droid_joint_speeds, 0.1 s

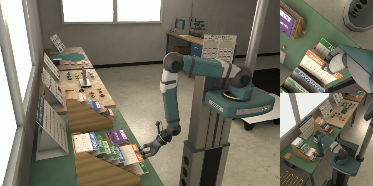R joints 103 72 119 -53 172, -61 -474 968, -14 -97 -18, -7 19 -98, 0, tips 15 39 123, 20 54 124, 4 53 124. Torso joints 918. Base. Camera 920 -822 1750, -87 31 -38, 33 94 2

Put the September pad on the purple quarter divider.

[0.12, 0.36, 0.40, -1.10, -0.02, 1.00, 0.000, 0.000, 0.000, 0.000, 0.000, 0.000, 0.000, 0.000, 0.000, 0.000, 0.000, 0.000, 0.00]
